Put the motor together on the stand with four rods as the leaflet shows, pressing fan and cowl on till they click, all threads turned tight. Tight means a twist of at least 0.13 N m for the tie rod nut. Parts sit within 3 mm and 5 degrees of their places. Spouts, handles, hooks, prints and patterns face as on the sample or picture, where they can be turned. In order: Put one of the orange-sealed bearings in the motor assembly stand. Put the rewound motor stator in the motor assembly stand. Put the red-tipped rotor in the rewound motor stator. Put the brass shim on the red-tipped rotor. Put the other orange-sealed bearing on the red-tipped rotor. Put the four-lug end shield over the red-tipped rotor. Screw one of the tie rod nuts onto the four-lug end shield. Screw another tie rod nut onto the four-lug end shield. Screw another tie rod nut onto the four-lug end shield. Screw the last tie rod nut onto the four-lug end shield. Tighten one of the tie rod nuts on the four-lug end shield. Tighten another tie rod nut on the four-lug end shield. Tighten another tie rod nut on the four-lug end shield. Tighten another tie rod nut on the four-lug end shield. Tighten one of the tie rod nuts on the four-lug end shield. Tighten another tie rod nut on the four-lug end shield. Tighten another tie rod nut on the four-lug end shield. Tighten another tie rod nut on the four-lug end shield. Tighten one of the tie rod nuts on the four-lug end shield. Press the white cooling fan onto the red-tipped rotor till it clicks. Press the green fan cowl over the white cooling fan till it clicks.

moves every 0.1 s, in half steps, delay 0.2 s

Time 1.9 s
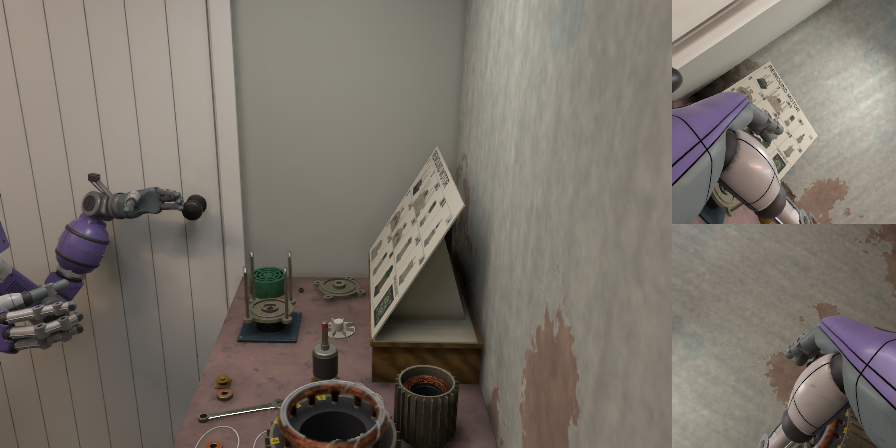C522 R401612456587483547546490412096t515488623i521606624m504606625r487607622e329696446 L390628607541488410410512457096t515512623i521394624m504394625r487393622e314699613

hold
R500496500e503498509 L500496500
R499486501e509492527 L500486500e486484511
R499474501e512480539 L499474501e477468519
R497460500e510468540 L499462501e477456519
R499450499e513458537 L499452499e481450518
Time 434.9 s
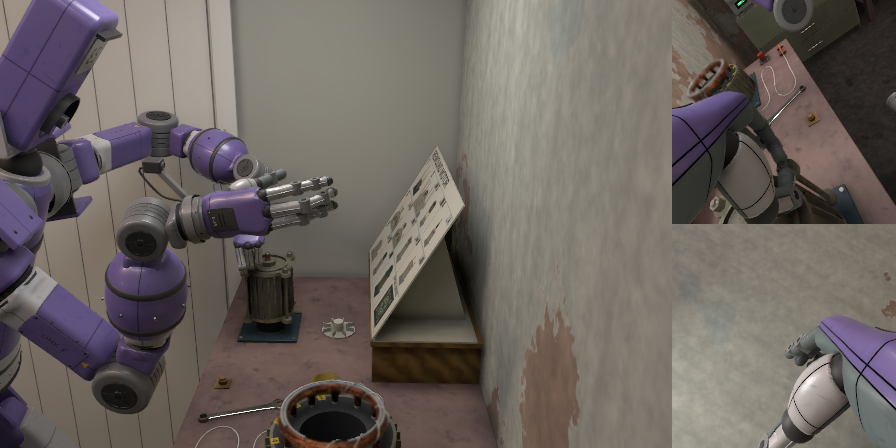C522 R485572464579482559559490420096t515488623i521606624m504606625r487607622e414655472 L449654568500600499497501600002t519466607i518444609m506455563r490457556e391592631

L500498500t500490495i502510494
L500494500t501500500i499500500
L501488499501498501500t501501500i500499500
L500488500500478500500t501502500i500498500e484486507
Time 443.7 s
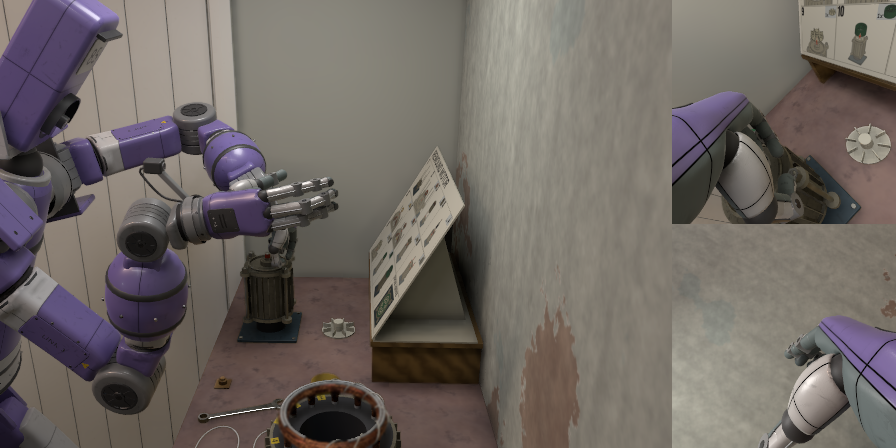C522 R485572464579483559559490419096t515488623i521606624m504606625r487607622e414655472 L469650568500600500469500405011t518471607i517435608m506457574r490460566e420583604

L500506500
hold
hold
L500502500500512500500t499499499i500502499
L500504500500522500500t500496499i501504498m500500499r500500499
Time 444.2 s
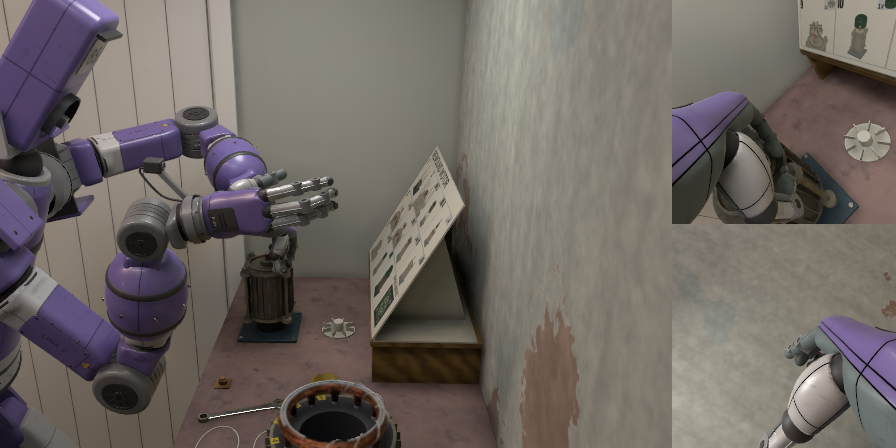C522 R485572464579482559559490420096t515488623i521606624m504606625r487607622e414655472 L469652568500600500470500405011t518471607i517435608m506457574r490460566e420585604

L500506500500526500500t500499499i500502499m500499500r500500501
L500506500500526500500t500500501m500500501
L500504500500526500500t500501501i500499501m500500501r500500501
L500504500500528500500
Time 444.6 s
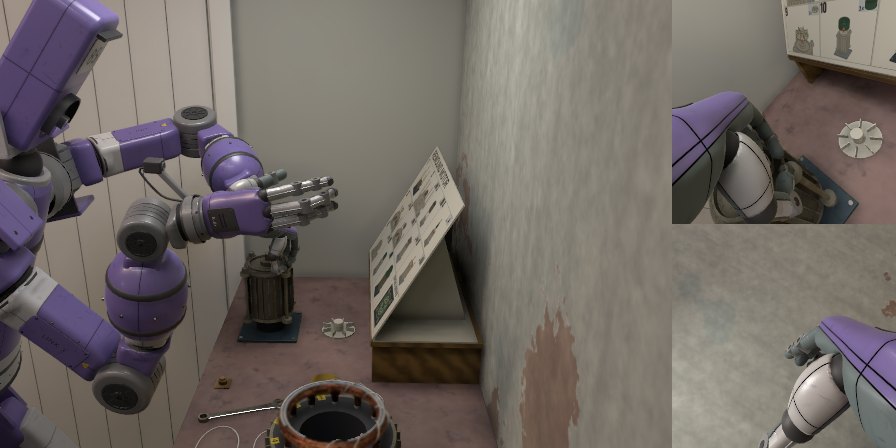C522 R485572464579482559559490420096t515488623i521606624m504606625r487607622e414655472 L469653568500600500457500410007t518469606i518437607m506457574r490460565e419585606

L501504501500528500500e487494515
L500504500500524500500
L500502500500514500500
hold
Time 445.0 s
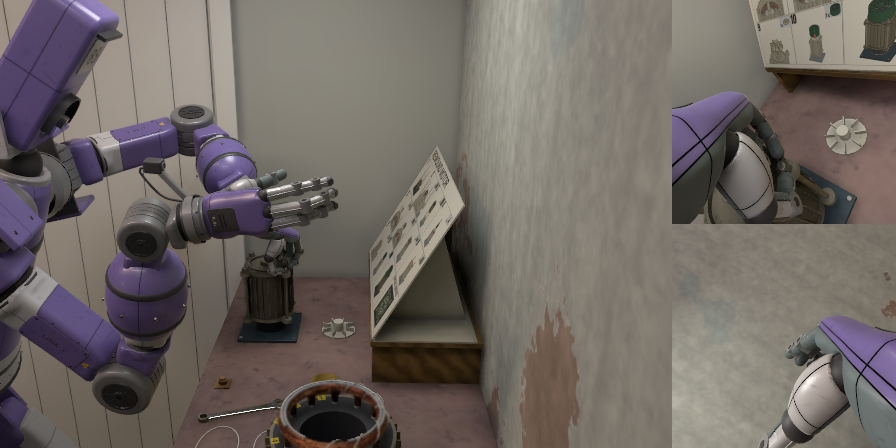C522 R485572464579483559559490420096t515488623i521606624m504606625r487607622e414655472 L469654568500600500440500420008t518470607i518436608m506457574r490460566e416585610

hold
hold
Lt500495500i500505500
hold
Li501505500
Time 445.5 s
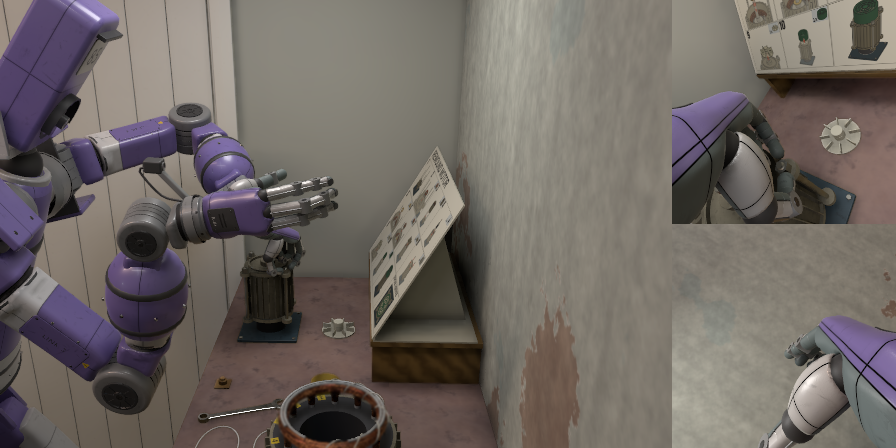C522 R485572464579482559559490420096t515488623i521606624m504606625r487607622e414655472 L469655568500600500435500424008t518470607i518436608m506457574r490460566e415585611

Lt500502500i501505500
Li501505500
Lt500498498i500503498
Lt501488494i502510493m500500497r500500497
